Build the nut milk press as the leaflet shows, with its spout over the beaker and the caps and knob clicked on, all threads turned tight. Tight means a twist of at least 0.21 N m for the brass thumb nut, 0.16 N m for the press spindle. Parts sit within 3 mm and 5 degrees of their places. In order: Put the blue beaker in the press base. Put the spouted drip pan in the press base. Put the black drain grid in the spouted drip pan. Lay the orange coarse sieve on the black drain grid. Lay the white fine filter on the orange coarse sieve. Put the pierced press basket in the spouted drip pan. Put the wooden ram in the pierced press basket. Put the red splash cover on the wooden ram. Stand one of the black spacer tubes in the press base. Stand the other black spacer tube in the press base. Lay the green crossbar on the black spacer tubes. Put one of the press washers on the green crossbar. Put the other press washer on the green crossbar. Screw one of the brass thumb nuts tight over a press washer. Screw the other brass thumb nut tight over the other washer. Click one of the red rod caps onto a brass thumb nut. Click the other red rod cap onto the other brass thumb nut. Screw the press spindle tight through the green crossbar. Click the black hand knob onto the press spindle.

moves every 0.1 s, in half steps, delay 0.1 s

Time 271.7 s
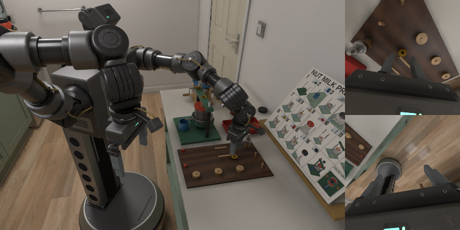C534 R470607362500600500463500407110e407536362 L564676441500600500431500428042e522596487

L499516498
L499532498500502500500
L500542500
L503540501
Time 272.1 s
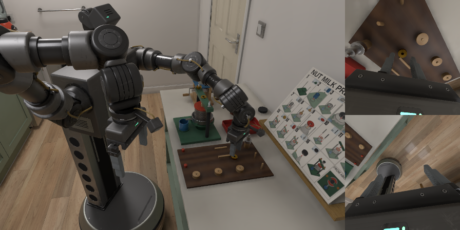C534 R470607361500600500463500407110e407536362 L564679440500600500430500428042e522597487

L500536500
L500528500
L498516501
hold
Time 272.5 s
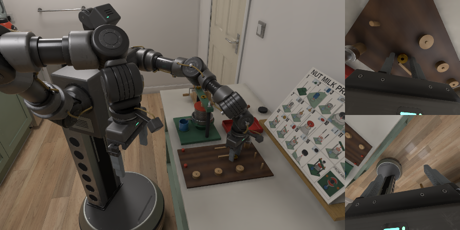C534 R471607362500600500463500407110e407536362 L564686440500600500430500429042e522602486

L500500500
hold
L500500500500500500460
L500500500500500500460
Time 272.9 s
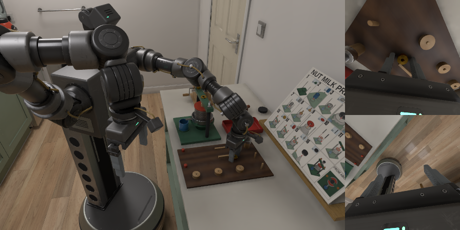C534 R471607362500600500463500407110e407536362 L564687440500600500430500428042e522603486

L500500500500500500460
L500500500500500500468
hold
hold
hold
